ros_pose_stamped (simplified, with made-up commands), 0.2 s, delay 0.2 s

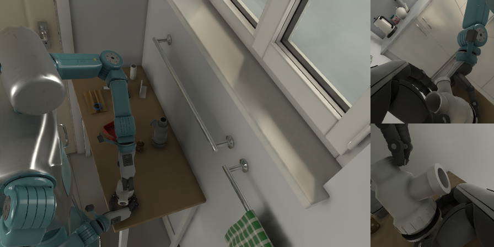R 337 -59 780, 35 88 -31, 93 -37 0, 51, tips 15 13 124, 21 79 125, 4 80 126. L 335 -53 899, 0 1 -100, -2 100 1, 45, tips 16 -17 125, 22 -77 126, 4 -77 125. Base. Camera 184 -605 1949, 34 56 -76, 93 -31 19
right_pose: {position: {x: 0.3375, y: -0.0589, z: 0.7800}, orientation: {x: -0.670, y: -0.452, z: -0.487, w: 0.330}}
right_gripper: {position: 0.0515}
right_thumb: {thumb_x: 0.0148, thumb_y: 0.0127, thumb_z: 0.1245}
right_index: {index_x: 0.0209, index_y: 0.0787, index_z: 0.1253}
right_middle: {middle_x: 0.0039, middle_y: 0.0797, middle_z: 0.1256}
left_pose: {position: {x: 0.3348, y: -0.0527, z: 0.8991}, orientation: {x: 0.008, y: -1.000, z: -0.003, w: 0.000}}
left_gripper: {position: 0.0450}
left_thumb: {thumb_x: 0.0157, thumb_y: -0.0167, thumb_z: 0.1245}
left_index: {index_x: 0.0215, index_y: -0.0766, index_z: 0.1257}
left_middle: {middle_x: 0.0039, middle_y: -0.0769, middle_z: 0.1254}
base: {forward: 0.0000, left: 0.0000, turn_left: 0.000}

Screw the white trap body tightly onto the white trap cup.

right_pose: {position: {x: 0.3376, y: -0.0587, z: 0.7798}, orientation: {x: -0.670, y: -0.452, z: -0.487, w: 0.330}}
right_gripper: {position: 0.0365}
right_thumb: {thumb_x: 0.0172, thumb_y: 0.0534, thumb_z: 0.1125}
right_index: {index_x: 0.0202, index_y: 0.0518, index_z: 0.1191}
right_middle: {middle_x: 0.0042, middle_y: 0.0649, middle_z: 0.1222}
left_pose: {position: {x: 0.3367, y: -0.0548, z: 0.8999}, orientation: {x: 0.406, y: -0.914, z: -0.001, w: 0.002}}
left_gripper: {position: 0.0454}
left_thumb: {thumb_x: 0.0156, thumb_y: -0.0169, thumb_z: 0.1245}
left_index: {index_x: 0.0215, index_y: -0.0765, index_z: 0.1258}
left_middle: {middle_x: 0.0039, middle_y: -0.0772, middle_z: 0.1254}
base: {forward: 0.0001, left: 0.0000, turn_left: 0.000}
